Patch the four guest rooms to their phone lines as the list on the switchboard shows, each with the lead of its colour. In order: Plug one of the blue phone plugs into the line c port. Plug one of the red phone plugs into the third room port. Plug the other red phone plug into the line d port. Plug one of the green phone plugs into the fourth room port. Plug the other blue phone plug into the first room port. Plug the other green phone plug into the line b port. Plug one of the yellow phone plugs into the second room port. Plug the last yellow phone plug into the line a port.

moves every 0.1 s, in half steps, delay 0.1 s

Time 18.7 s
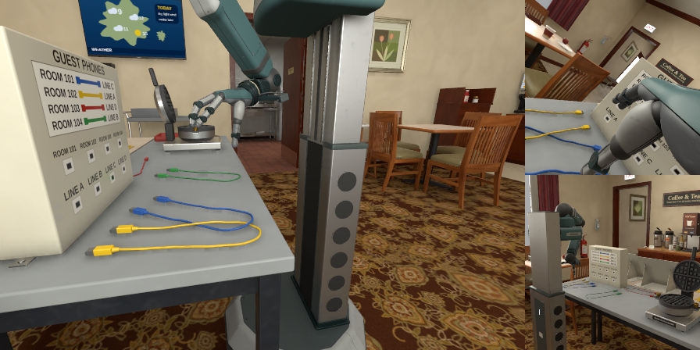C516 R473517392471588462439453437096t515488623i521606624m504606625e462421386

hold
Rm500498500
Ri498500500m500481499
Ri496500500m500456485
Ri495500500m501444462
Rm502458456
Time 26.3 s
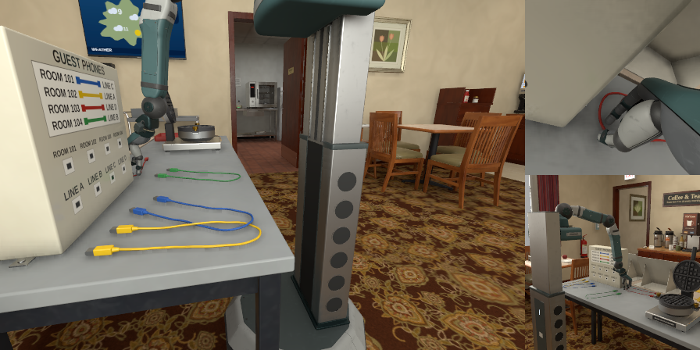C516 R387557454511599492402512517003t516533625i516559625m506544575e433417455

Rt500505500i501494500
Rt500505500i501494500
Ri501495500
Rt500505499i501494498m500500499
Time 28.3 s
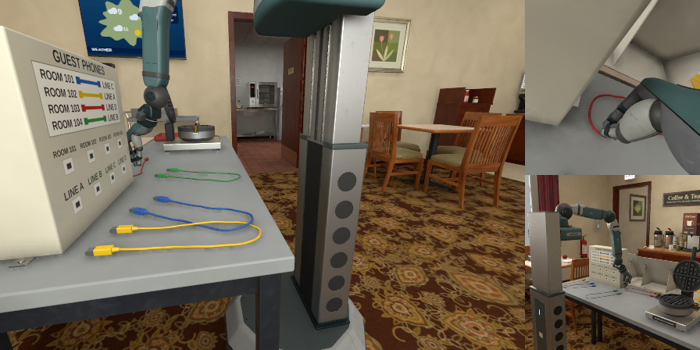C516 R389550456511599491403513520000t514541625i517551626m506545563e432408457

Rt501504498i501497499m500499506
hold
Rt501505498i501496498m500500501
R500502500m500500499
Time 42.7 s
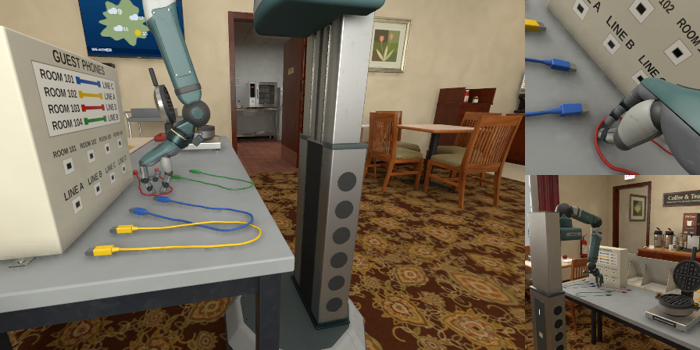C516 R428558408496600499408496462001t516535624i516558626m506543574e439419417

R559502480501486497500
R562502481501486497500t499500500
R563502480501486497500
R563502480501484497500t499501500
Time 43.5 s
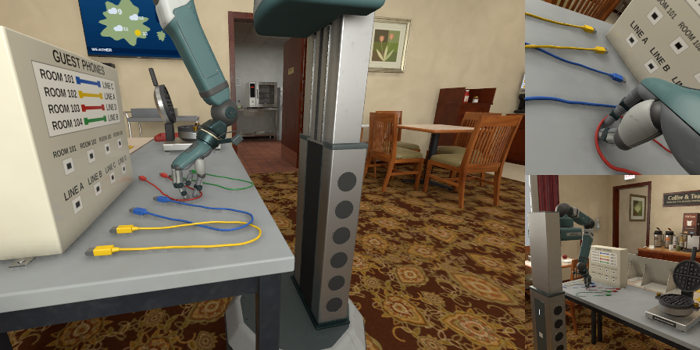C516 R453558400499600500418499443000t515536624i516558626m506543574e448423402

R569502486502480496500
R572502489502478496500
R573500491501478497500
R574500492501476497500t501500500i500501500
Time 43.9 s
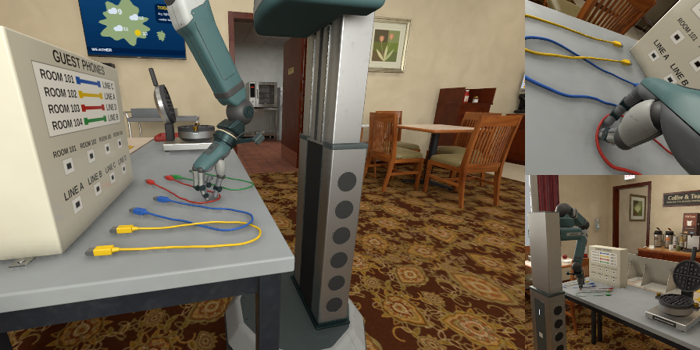C516 R468558398501600502428502431000t515536624i516557625m506543574e457426392

R571500492502476499500t501504499i501497499m500500499
R559500492502478499500t501508497i501494498m500500497
R546500494502482499500t501511496i501490497
R527500497m500500497
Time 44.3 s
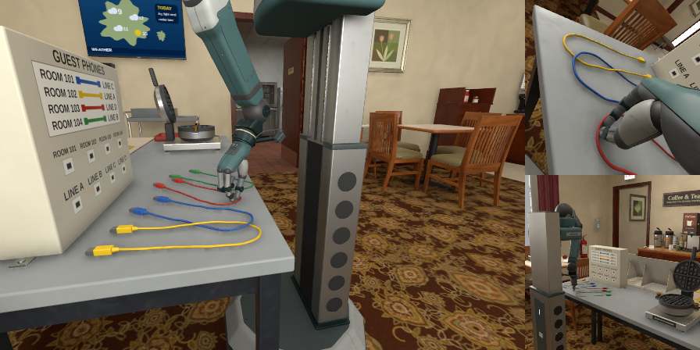C516 R482558396501600503441503420000t516540623i517555624m506544573e468428384

Rt499497501i499504501m500500502
Rt500501500i500499500m500500501
R502500499500500500500t501505499i501496499m500500497
R503500498500498500500t501504499i501496499m500500497
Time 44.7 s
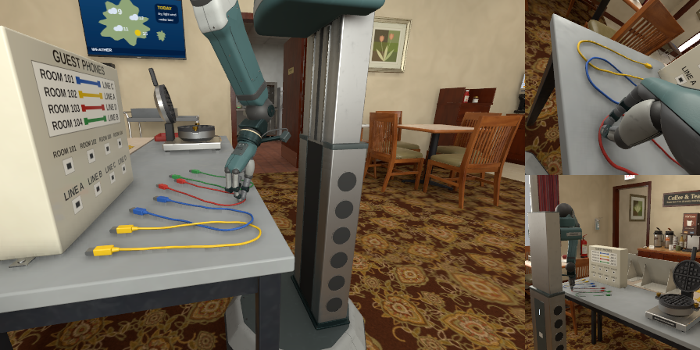C516 R486558396502600503444504417000t515541623i517554624m506543572e471429381

R514500493503492498500i500498499m500500497
R526496488505488497500t500501500i500499500m500500497
R519480492503492498500t500500501i499500500
R503460501502500499500t499494502i499504502m500500503
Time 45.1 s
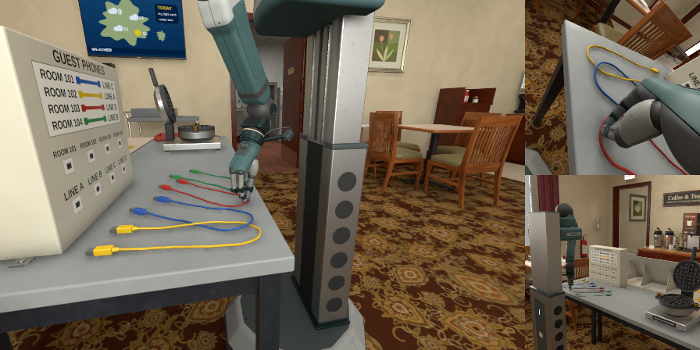C516 R489557395503600505449506414000t515542623i516554624m507544568e475428379

R486444507496514498500t500494501i499504501
R482450509493518497500
R490476507i500501500m500500502
Rm500500502
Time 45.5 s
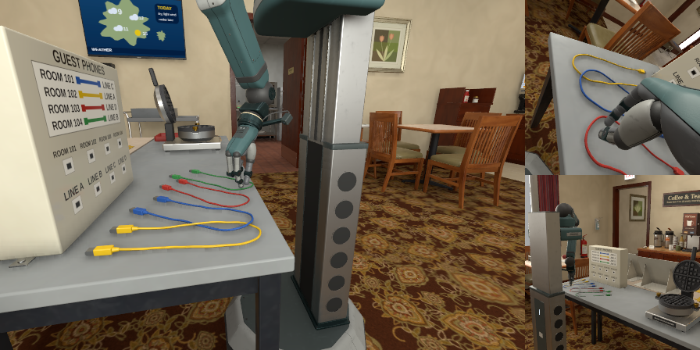C516 R487547396505600503443505418000t515536624i516558625m507544571e471420378

Rm500500502
R497494502499504498500t500492500i499508500m500500502
R488476508494514499500t500490500i499510500
R481460510489524498500t500491500
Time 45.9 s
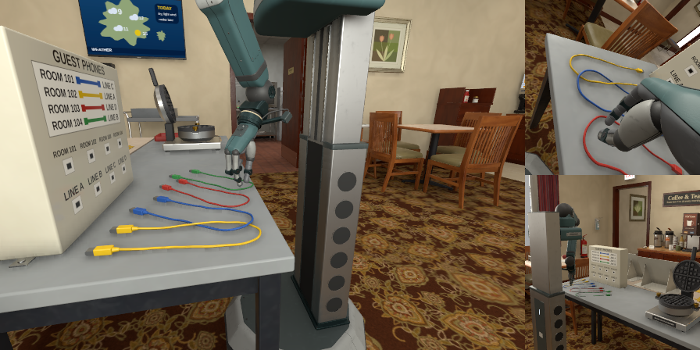C516 R487546396505600503441505419002t515534624i516559626m507544573e470419379

R475450514486528497500i500505500
R472444516486532497500
R470442517486532497500
R470442517484532498500
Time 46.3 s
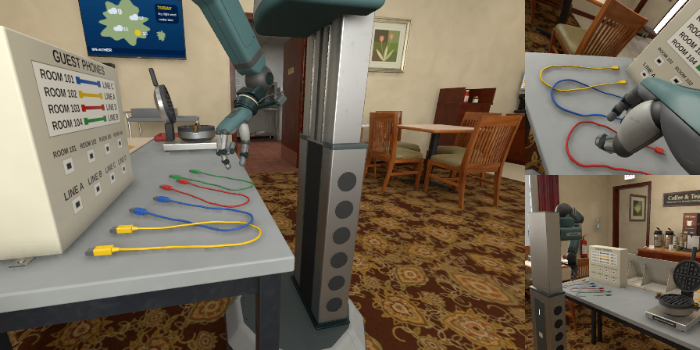C516 R481534399507599490424499435015t515526624i515568626m507544574e463413383

R470442517484532498500
R470442517484532498500
R472444516484530498500
R475450516484528498500
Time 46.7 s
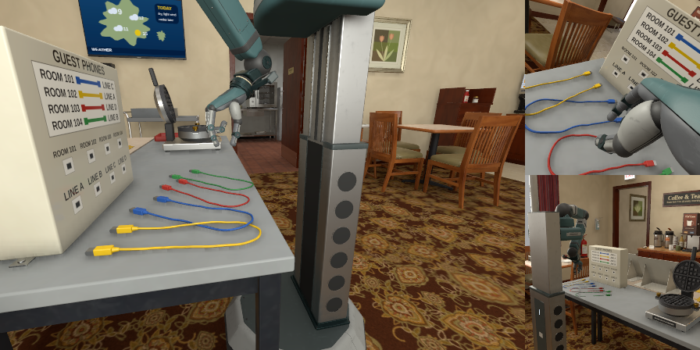C516 R475521402505597477411494455015t515525624i515568626m507544574e455406390

R480460513488522500500
R487472509491514501500
R493486504
hold
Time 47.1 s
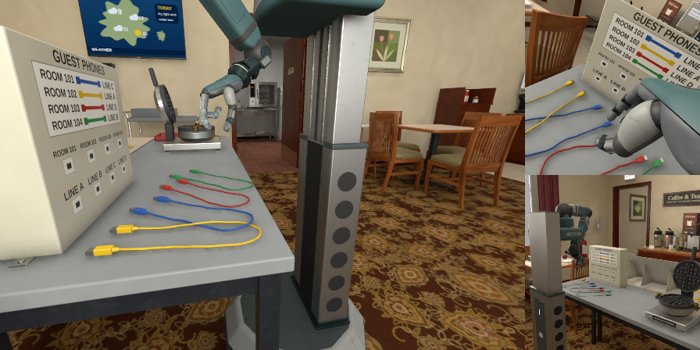C516 R471513404502595469406491468015t515525624i515568626m507544574e450401395

hold
hold
B499500498
B497500493
B494500487
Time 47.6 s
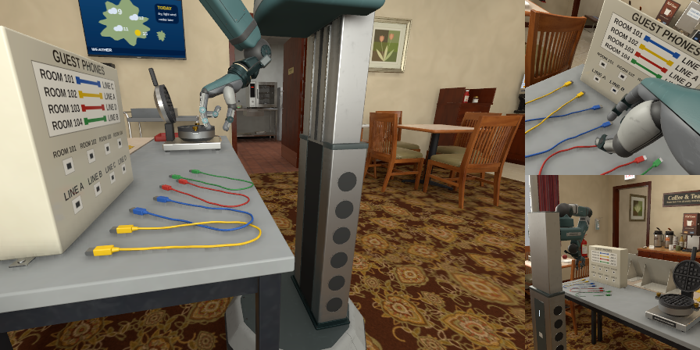C516 R471513404501595469405491469015t515525624i515568626m507544574e449401396

B491500481
B488500475
B485500469
B482501463
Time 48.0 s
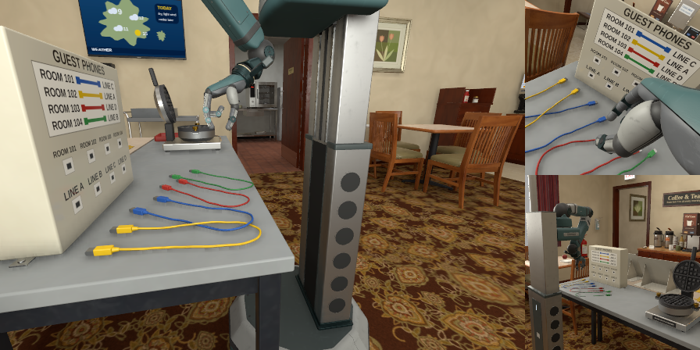C516 R472513409499595469404491475015t515525624i515568626m507544574e450401401

B480501457
B478501453
B475501448
R498500501500502500500 B473501443
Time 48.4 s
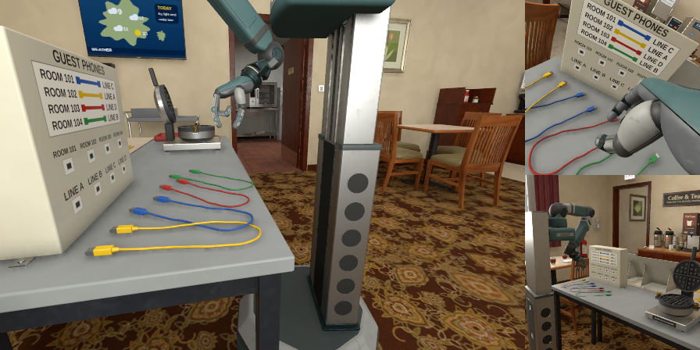C516 R476513418495595469401491488015t515525624i515568626m507544574e453401413

R501500502 B471502438
B469502434
B467502431
B466502429
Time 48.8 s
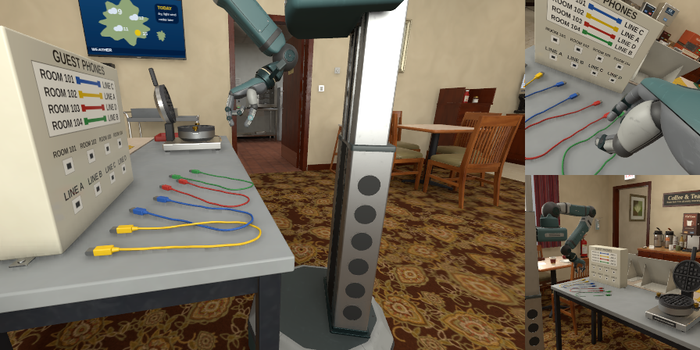C516 R483513431489595471401491508015t515525624i515568626m507544574e459401430

B464503425
B462503422
B462503421
R500500500 B461503419
